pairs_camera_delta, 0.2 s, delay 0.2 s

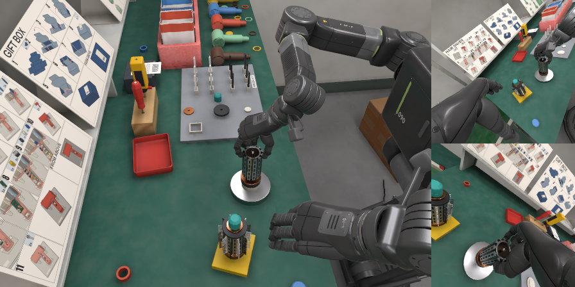R 97 29 889, 3 68 73, -99 -6 10, 31, tips 13 15 124, 14 77 125, 6 45 62, -10 43 56, -22 42 51. L 161 152 539, 12 54 83, 89 31 -33, 96, tips 15 12 123, 21 -106 124, 4 -106 125, -13 -107 122, -28 -104 102. Base. Camera 840, -3 -67 -74

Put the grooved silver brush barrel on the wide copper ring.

R: position x=+0 y=+9 z=+10 rotation rx=-0.4 ry=+0.1 rz=+0.1 grip=-15 thumb thumb_x=+2 thumb_y=+24 thumb_z=-5 index index_x=+3 index_y=-24 index_z=-5 middle middle_x=+0 middle_y=+0 middle_z=+0 ring ring_x=+0 ring_y=-1 ring_z=+0 little little_x=+1 little_y=+0 little_z=+0 | L: position x=+0 y=+0 z=+0 | base forward=+0 left=+0 turn_left=+0.0
